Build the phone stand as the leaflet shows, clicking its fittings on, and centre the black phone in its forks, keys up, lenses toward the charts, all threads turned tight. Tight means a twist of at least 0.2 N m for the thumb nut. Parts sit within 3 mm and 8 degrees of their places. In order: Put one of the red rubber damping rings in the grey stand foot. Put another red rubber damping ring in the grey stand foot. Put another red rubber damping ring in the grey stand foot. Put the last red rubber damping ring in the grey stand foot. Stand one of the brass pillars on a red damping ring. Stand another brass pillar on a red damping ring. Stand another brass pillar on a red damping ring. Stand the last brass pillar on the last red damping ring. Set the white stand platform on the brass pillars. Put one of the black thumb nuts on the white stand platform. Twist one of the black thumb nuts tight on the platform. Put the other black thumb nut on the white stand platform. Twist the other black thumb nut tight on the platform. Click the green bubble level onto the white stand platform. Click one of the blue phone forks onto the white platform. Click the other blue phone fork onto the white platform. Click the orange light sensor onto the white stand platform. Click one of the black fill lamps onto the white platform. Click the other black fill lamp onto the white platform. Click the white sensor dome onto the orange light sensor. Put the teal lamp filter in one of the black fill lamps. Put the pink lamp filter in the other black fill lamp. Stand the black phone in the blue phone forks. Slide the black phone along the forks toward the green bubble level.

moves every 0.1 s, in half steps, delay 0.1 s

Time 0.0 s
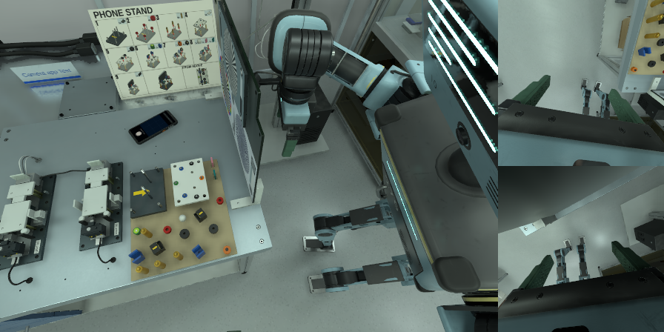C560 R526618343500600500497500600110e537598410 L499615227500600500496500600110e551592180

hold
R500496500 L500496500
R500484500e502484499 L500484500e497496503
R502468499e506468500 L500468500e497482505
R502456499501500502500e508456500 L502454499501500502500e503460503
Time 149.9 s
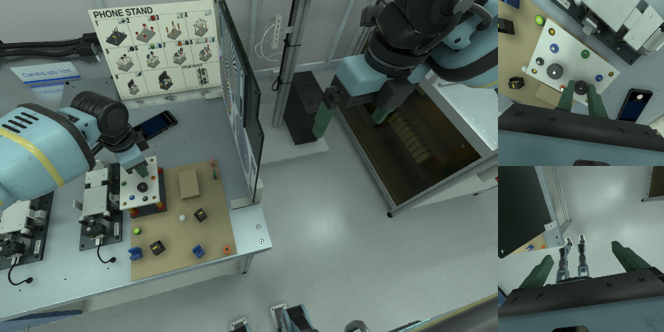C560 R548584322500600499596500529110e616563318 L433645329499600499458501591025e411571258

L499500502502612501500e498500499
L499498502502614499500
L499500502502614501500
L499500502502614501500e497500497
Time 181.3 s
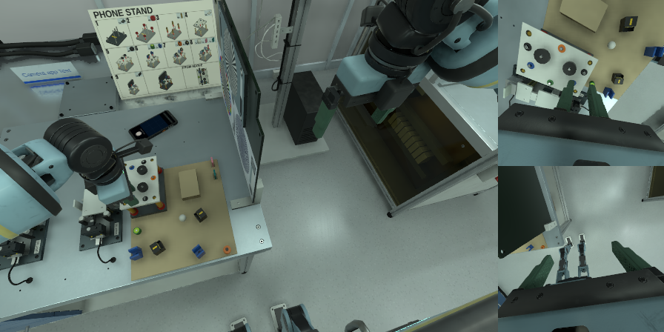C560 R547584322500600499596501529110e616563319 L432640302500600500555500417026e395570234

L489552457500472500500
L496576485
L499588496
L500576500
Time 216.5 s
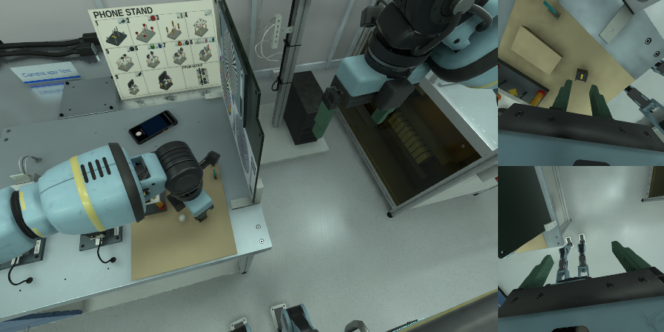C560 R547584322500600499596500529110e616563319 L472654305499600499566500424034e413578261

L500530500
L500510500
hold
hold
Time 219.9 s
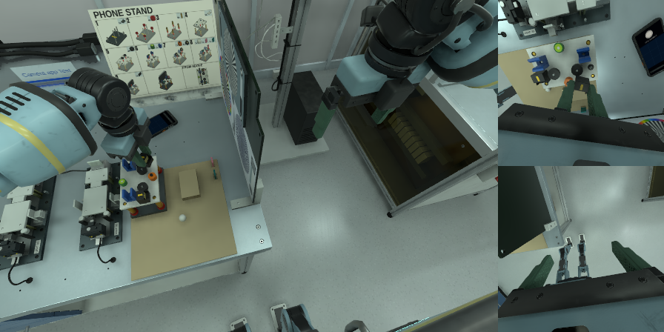C560 R547584322500600499596500529110e616563319 L435634334500600499500501600025e413569261

L473516522500448500500
L486530510501476502500e506508509
L497526503501492502500
L501510502
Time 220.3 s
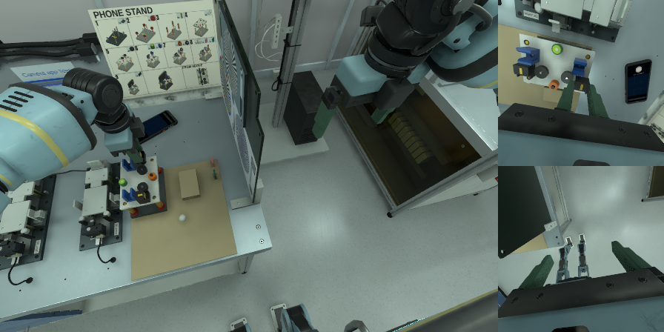C560 R548584322500600499596500529110e616563319 L432639337499600499475501597025e415570263

L500502500
hold
L500502500
hold
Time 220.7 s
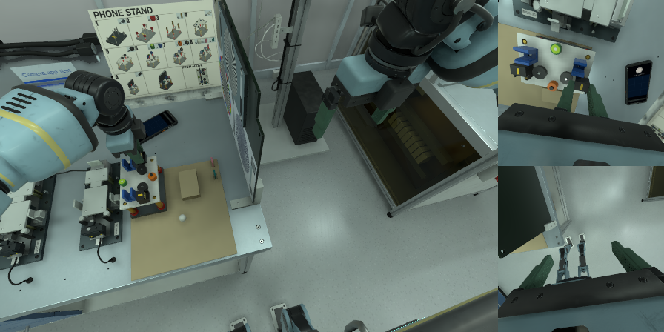C560 R547584322500600499596500529110e616563319 L432639337499600499475501597025e415571263

hold
L500502500
L501504502500498500500
L501510502
L500514500
L500518500
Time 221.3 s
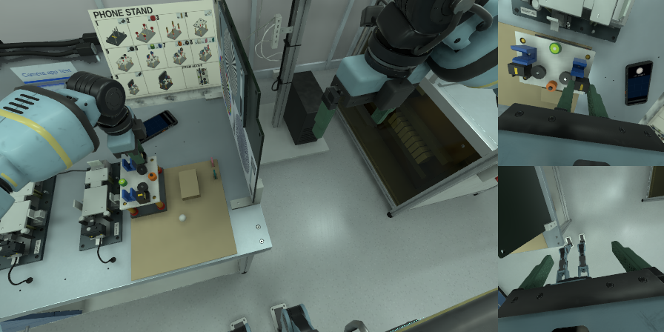C560 R548584321500600499596500529110e616563319 L432641337499600499474501597025e415572263

L500520500
L500514500
L498514501
hold
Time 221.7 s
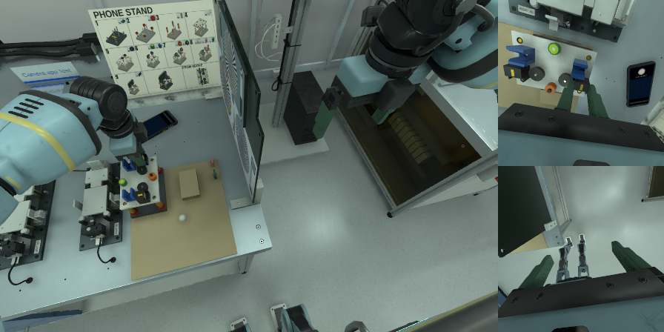C560 R548584321500600500596501529110e616563319 L432642337499600499474501597025e415572263

hold
L498510501
L499506502
hold
L499504502
hold
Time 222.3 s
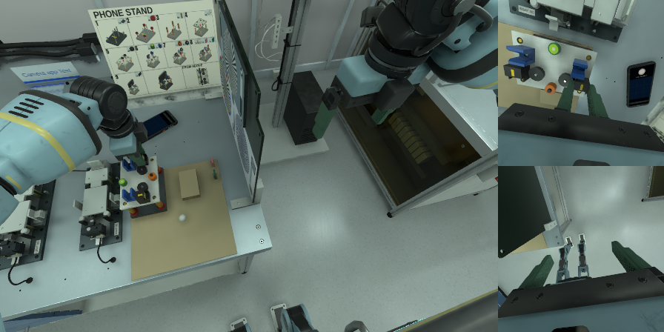C560 R548584321500600499596500529110e616563319 L432642337499600499474501597025e415572263

hold
L501500502
hold
hold
hold
L500500500
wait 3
L500500500500500500515
L500500500500500500507
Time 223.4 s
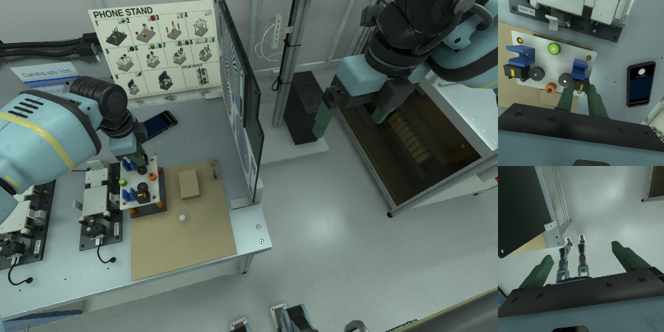C560 R547583321500600500596500529110e616563319 L432642337499600499474501597025e415572263

hold
hold
L500498500
L500484500
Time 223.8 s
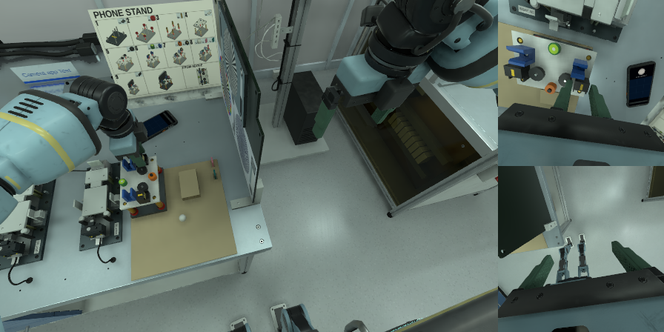C560 R547584321500600499596500529110e616563319 L432642337499600499474500597032e415572263

L503470497498504501495
L517466479498520501500
L534474458500538500500
L556486429500562500500
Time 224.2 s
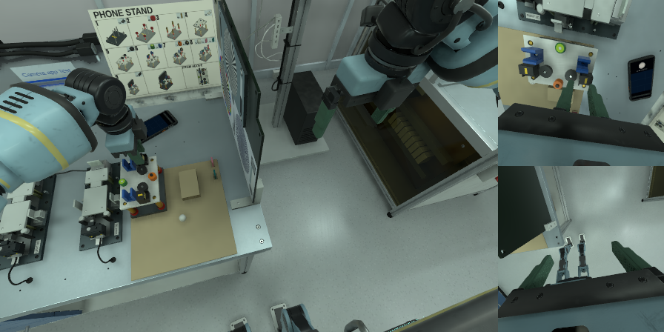C560 R548584322500600499596501529110e616563319 L436636332499600499489501599027e412569260

L573496408499580498500e465488460
L581504400499588498500e469490463
L580514402499588498500e476498471
L568542414498578499500
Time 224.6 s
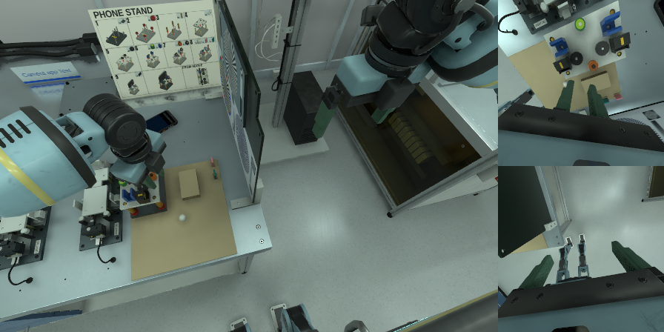C560 R548584321500600499596501529110e616563319 L452636312499600500549500587027e405567252

L553570432498560499500
L530588463499534498500
L511594487
L501580498e511534510
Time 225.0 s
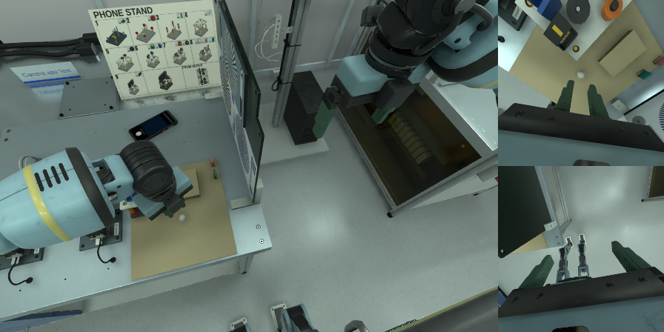C560 R548584321500600499596500529110e616563319 L459653303500600500572500570027e405576253

L500556500500500500500
L501526502
hold
L500500500
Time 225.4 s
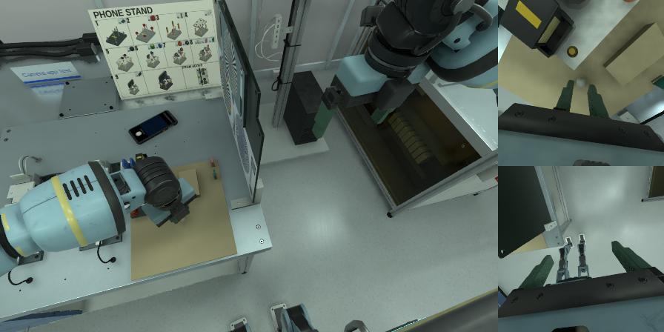C560 R547584321500600499596500529110e616563319 L459661303500600500572500570027e407579254

hold
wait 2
L500504500
L500510500
L500520500501500502500
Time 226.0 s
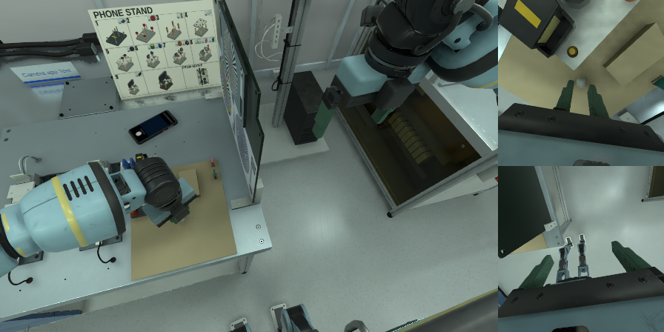C560 R548584321500600499596500529110e616563319 L459662303500600500572500570027e407580254

L501528502
L502524501
L502514501500500500486
hold
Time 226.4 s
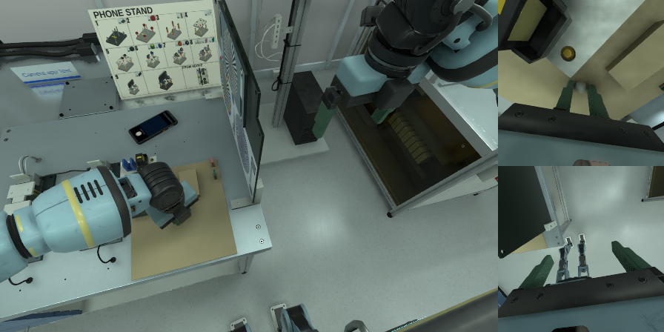C560 R548584322500600499596500529110e616563319 L459666303499600500571501570026e408582255

hold
hold
L498498499
L498484499500500500494
L500464500
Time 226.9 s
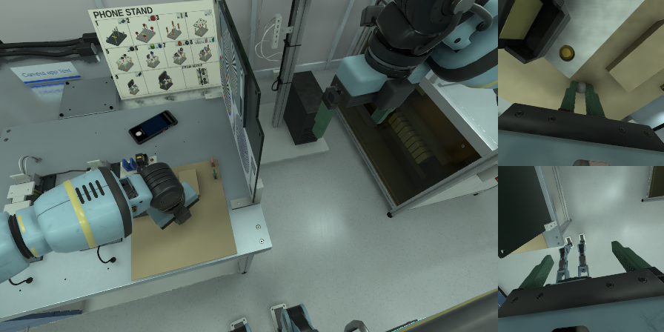C560 R548584322500600499596500529110e616563319 L459666303499600500571501570018e407582254

L501426502
L496396507500504500500e487444491
L475394529500520500500e492442494
L452412554498538501500e500456500
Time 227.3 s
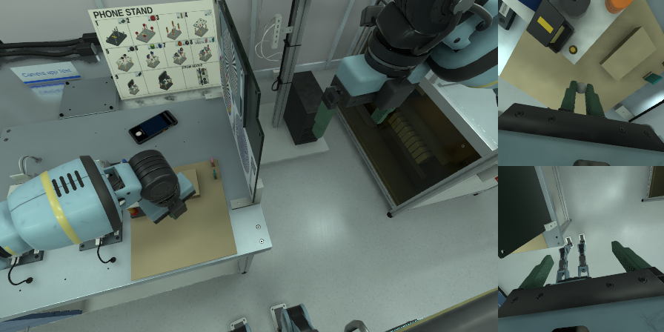C560 R548584321500600499596501529110e616563319 L458649304499600501574500568018e405572252

L434448577498554499500e509478510
L425480586498560501500
L438498570498550501500
L461500548501534502500
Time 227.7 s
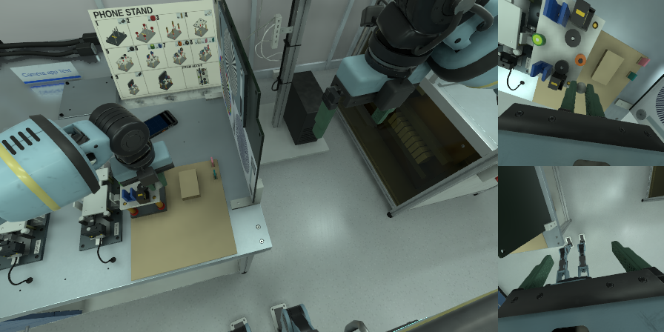C560 R547584322500600499596500529110e616563319 L444639320500600498594501535018e408570256

L481500524502516501500
hold
hold
hold
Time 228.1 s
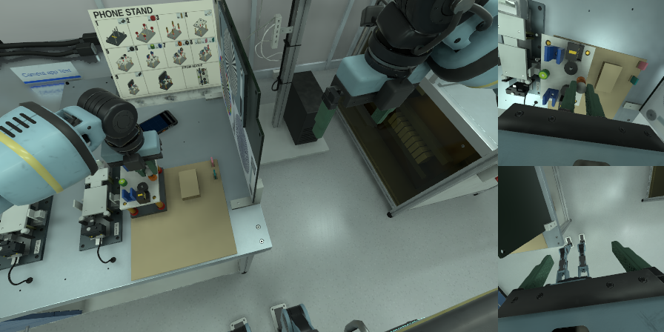C560 R548584321500600500596500529110e616563319 L441639325499600499597501525018e409570257

hold
L500502500
L502504499
L502510499
L500514500
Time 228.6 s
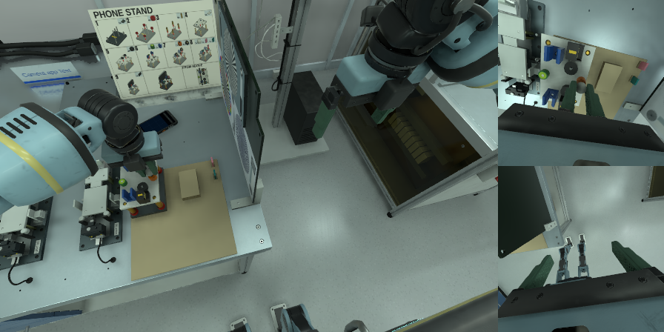C560 R547584321500600499596500529110e616563319 L441640325499600499597501525018e409571257

L500516500
L500516500
L500512500
L500508500
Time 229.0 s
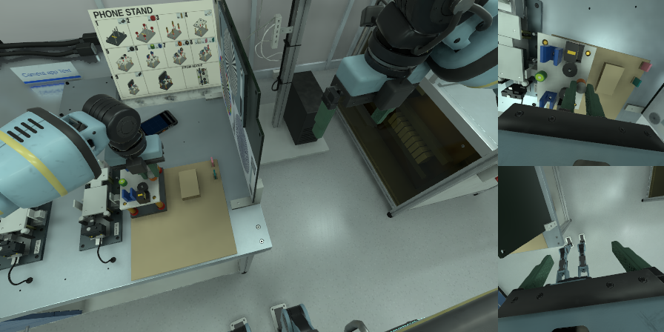C560 R548583321500600500596500529110e616563319 L441643325499600499597501525018e409572257

L500508500498502501500
hold
L500504500
L500502500
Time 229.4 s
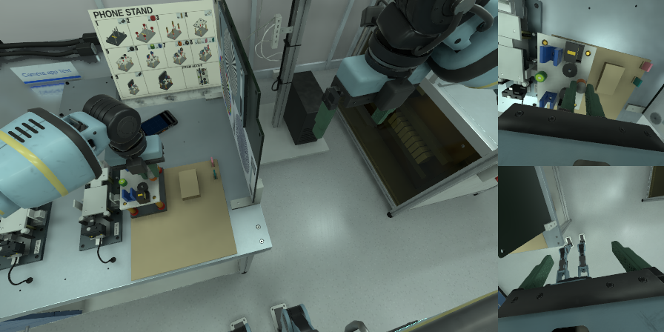C560 R548584321500600499596500529110e616563319 L441643325499600499597501524018e409572257

hold
hold
L500500500500500500514
L500500500500500500507
hold
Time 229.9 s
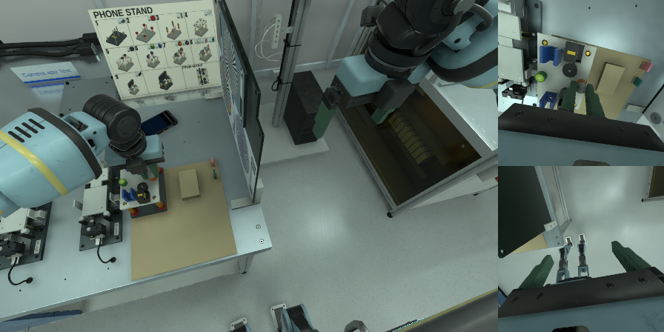C560 R548584321500600499596500529110e616563319 L441643324499600499597501524026e409572257

hold
L500490500
L500474500
L514464505500498500490
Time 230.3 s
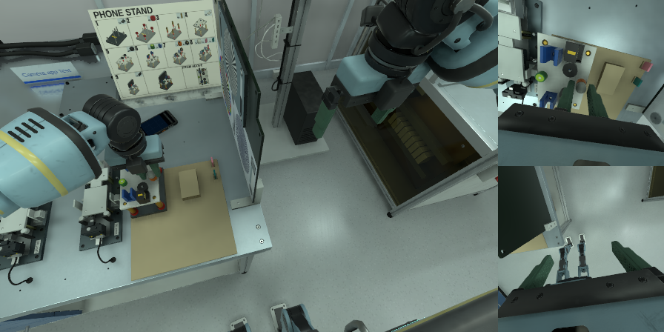C560 R548584321500600499596500529110e616563319 L441641325499600499597501524025e409571257

L536466511500496500500e517478518
L568478521500494500500e534484536
L597490530500492500500e555494554
L617502537500492500500e572502562
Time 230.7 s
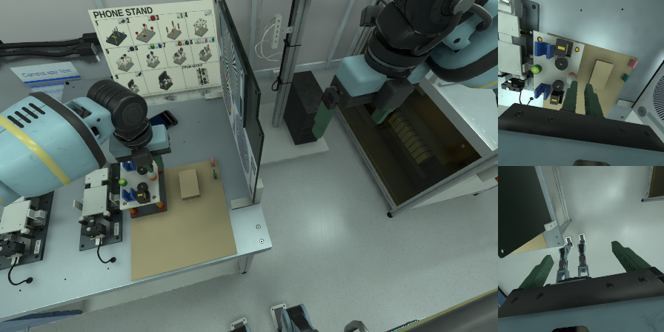C560 R547584321500600499596500529110e616563319 L451635328499600499596501528015e416568264

L624506540500490500500e583504563
L610528533500492500500e578518554
L581556524502494499500e564534539
L548580516502496499500e545544523
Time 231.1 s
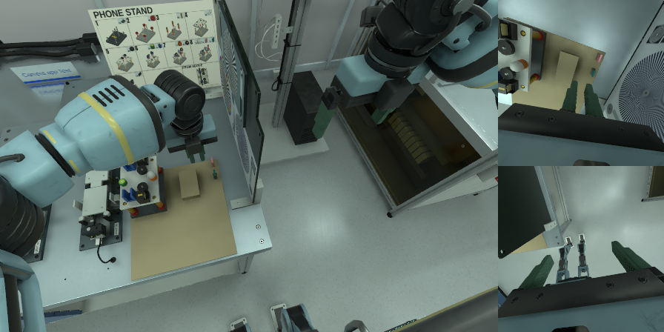C560 R548584322500600499596500529110e616563319 L475639335499600499594501534015e432572276

L519592508e526550512
L502580501e511544503
L498548499e504526499
L500520500
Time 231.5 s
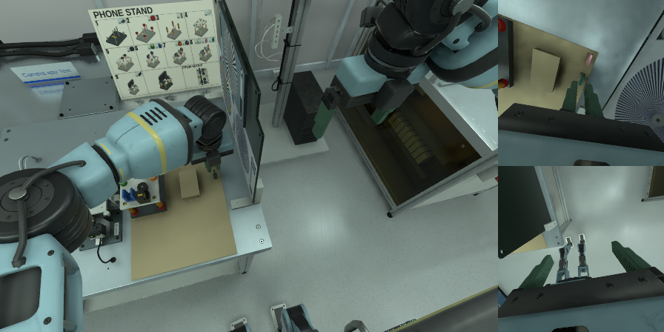C560 R547584322500600499596500529110e616563319 L479656337499600499594501535015e436580277

hold
hold
hold
hold
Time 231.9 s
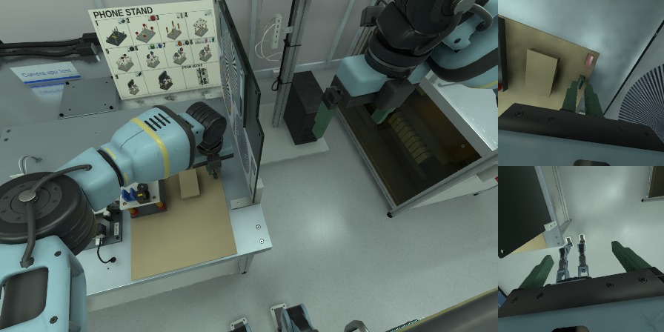C560 R547584322500600499596500529110e616563319 L480658337499600499594501535015e437581277

L500508500499510498500
L500516500499518498500
L500520500500512500500
L500518500500506500485
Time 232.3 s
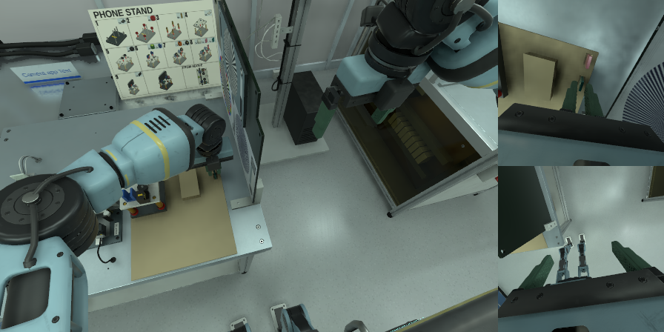C560 R547584321500600499596500529110e616563319 L480661337500600499596500527015e437583277

L500512500
hold
hold
L500500500
L500488500
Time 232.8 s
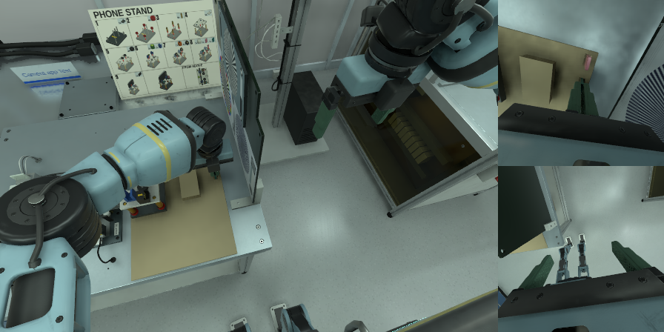C560 R548584321500600499596500529110e616563319 L480662337500600499597500526004e437583277

L499466498
L499424498
L495394495e480436495
L472388480
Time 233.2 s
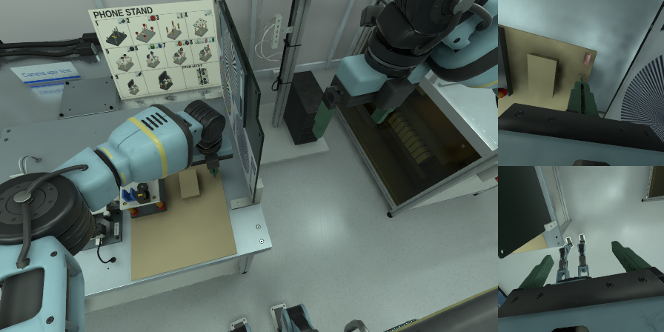C560 R547584322500600499596500529110e616563319 L480650337500600499597500526004e434575276

L444402461
L415440444498500501500
L397474432e407480429
L391496425498502501500e408490419
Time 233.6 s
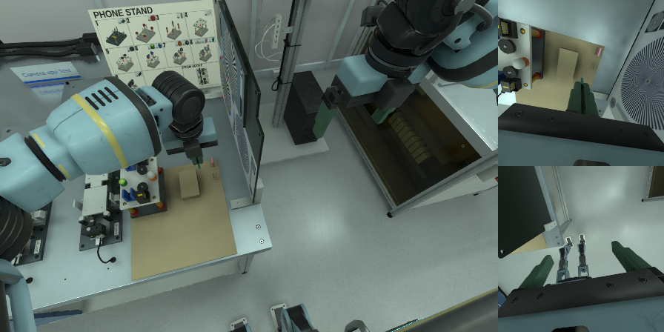C560 R548584322500600499596501529110e616563319 L466633327500600500597501526004e417567265

L394500427e417494414
L405500436e434498420
L422502446e449502433
L452502467
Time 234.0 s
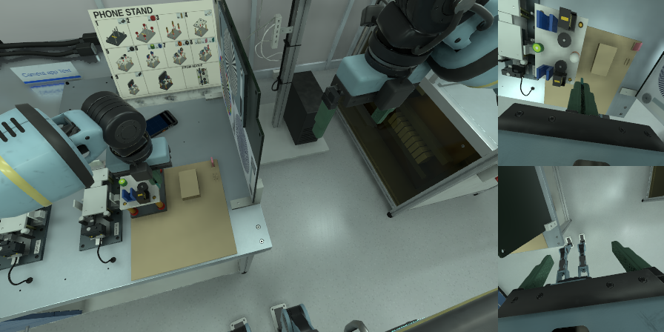C560 R547584321500600499596501529110e616563319 L445633313500600499597501525004e402566248

L482500488
L498500499
hold
hold
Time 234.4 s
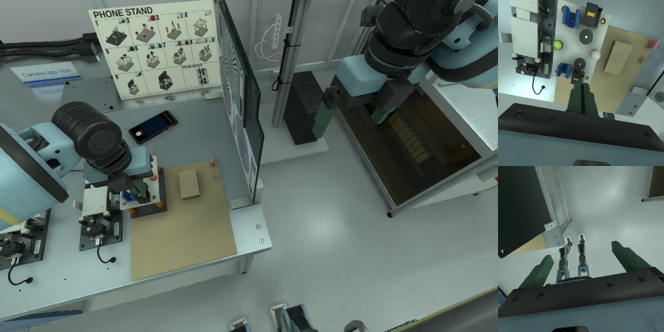C560 R548584322500600499596501529110e616563319 L441633310499600499597501525004e401566246

hold
L501502502500502500500
L501506504500504500500
L501514504
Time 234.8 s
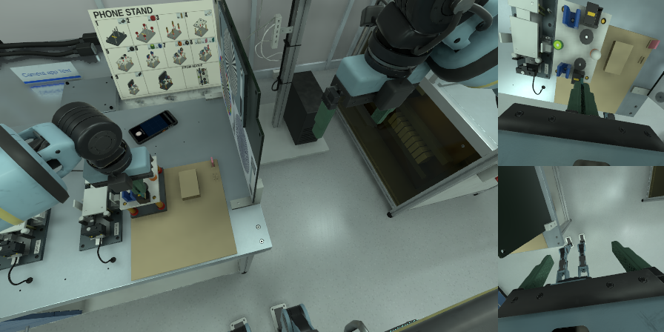C560 R547584321500600499596500529110e616563319 L440633310499600499597501524004e401566246

L501520502
L500524500
L500522500
L498520501
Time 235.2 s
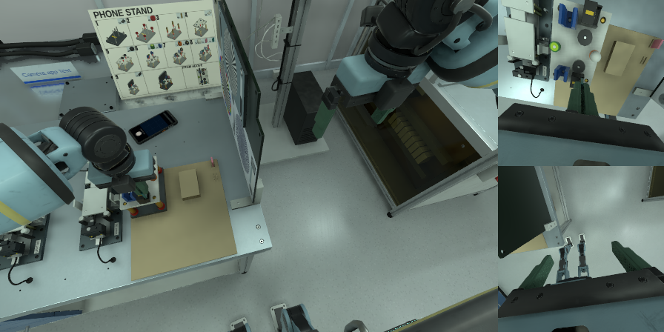C560 R548583321500600500596500529110e616563319 L441636310499600499597501523004e401568246

L498522501
L499512502
hold
hold
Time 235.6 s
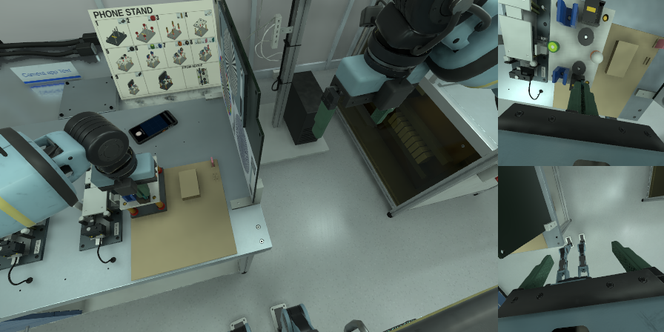C560 R547584322500600499596500529110e616563319 L440639310499600498597501523004e401569247

hold
L501500502500500500515
L501500502500500500509
hold
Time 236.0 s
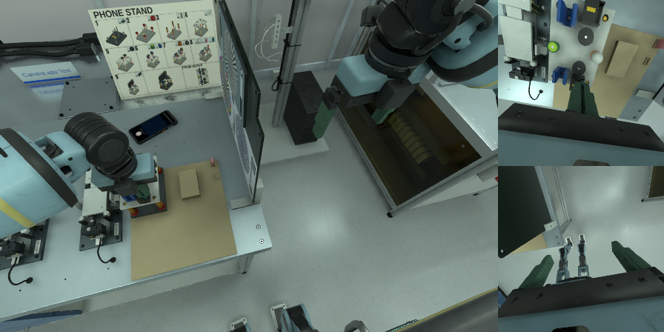C560 R548584321500600499596500529110e616563319 L441639310499600499597501523012e401569247

L500500500
L500498500
L500484500
L502470501502502499518
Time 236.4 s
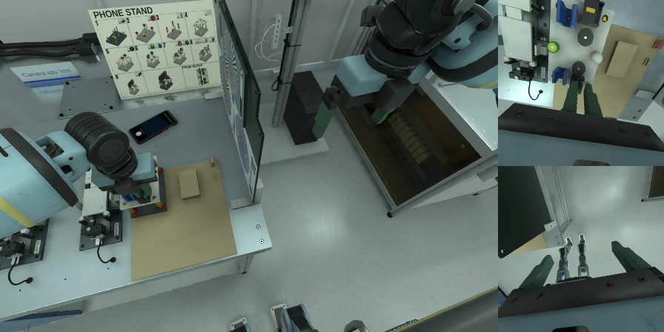C560 R547584321500600499596500529110e616563319 L441638311499600499597501523013e401569247

L514474513500516500500
L528486528500534500500
L549496551500558500500e542494557
L568500571500580500500e561496575
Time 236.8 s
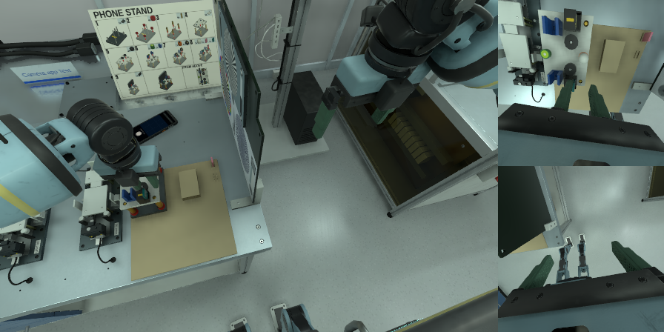C560 R547584321500600500596500529110e616563319 L446634316499600499600501499031e406567253

L579500581500590500500e575502582
L579500581500592500500e580508576
L579500581500594500500e589510572
L577504579500592500500e594516566
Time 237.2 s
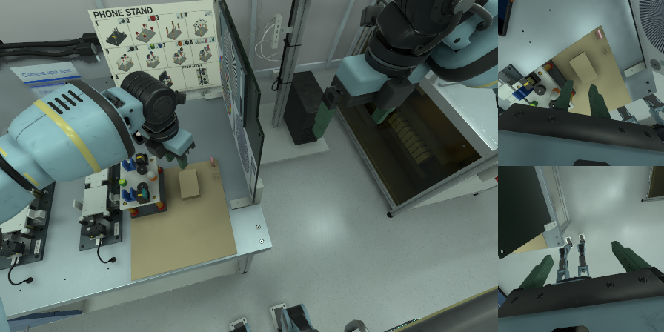C560 R548584321500600499596500529110e616563319 L463634334499600498577500436031e423569270

L573522574502586499500e595524556
L562548564502574499500e590536545
L538572542502548499500e565546528
L515592519502522499500e538554513
